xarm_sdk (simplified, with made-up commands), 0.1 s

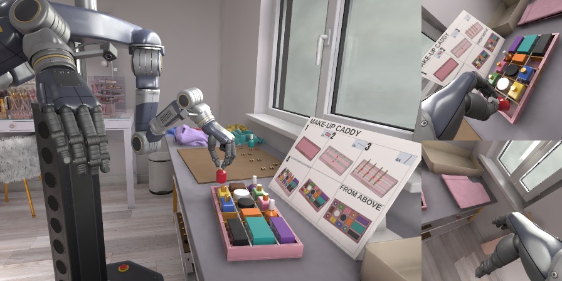R 401 -332 1013, 0 0 -100, 94 -34 0, 96, tips 15 -12 123, 21 106 124, 4 106 125, -13 107 122, -28 104 102. L 424 148 865, 4 1 -100, -100 -6 -4, 5, tips 15 -36 124, 23 -57 125, 6 -57 125, -10 -43 56, -22 -42 51. Base. Camera 762 -610 1143, -43 87 -24, 89 45 2
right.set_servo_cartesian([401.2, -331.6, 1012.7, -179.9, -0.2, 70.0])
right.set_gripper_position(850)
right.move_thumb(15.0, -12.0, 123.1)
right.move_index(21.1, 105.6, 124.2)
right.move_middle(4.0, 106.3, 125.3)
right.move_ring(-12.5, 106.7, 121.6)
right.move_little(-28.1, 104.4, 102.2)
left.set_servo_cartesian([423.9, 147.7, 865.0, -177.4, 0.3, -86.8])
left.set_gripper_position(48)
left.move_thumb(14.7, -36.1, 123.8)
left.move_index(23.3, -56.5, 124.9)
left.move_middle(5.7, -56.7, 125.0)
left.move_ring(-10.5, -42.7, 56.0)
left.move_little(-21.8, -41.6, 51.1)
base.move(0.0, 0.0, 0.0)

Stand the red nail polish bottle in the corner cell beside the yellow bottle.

right.set_servo_cartesian([401.3, -331.4, 1012.7, -179.9, -0.1, 70.0])
left.set_servo_cartesian([424.8, 147.8, 850.7, -177.4, 0.3, -86.8])
left.set_gripper_position(0)
left.move_thumb(15.0, -45.9, 120.7)
left.move_index(22.4, -50.9, 123.1)
left.move_middle(5.6, -50.9, 122.3)
left.move_ring(-10.6, -42.4, 56.0)
left.move_little(-21.0, -40.8, 51.9)
base.move(-0.2, 0.0, 0.0)
